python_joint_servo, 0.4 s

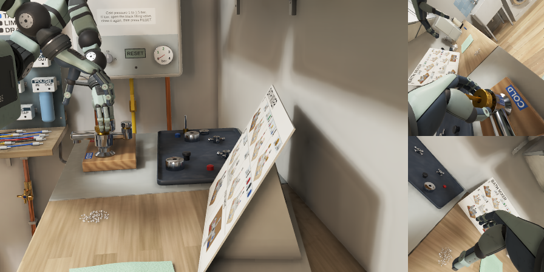R joints 157 51 61 137 73 -9 -7, 402 -210 248, 0 0 -100, 100 0 0, 81, tips 13 -10 103, 18 89 104, 3 90 105, -11 90 102. L joints 146 35 31 139 13 -1 -67, 360 84 119, 3 2 -100, -37 93 1, 37, tips 14 -14 104, 20 -64 105, 5 -64 105, -9 -34 53. Torso joints 767. Base. Camera 663 -1212 433, -1 97 -26, 100 0 -2
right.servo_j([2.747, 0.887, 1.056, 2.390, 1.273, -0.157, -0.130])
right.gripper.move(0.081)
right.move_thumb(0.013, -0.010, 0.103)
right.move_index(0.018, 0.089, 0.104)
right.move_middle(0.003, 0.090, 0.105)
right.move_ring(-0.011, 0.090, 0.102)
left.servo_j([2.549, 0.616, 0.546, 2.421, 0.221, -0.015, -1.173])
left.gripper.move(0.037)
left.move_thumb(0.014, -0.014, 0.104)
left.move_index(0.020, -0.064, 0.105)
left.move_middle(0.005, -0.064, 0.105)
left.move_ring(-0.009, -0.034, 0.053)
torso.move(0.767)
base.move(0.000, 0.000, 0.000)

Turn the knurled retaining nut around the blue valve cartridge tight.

right.servo_j([2.747, 0.888, 1.056, 2.390, 1.273, -0.157, -0.131])
left.servo_j([2.435, 0.486, 0.546, 2.112, 0.117, -0.664, -1.859])
left.gripper.move(0.022)
left.move_thumb(0.013, -0.031, 0.101)
left.move_index(0.020, -0.056, 0.104)
left.move_middle(0.005, -0.056, 0.103)
left.move_ring(-0.009, -0.034, 0.050)
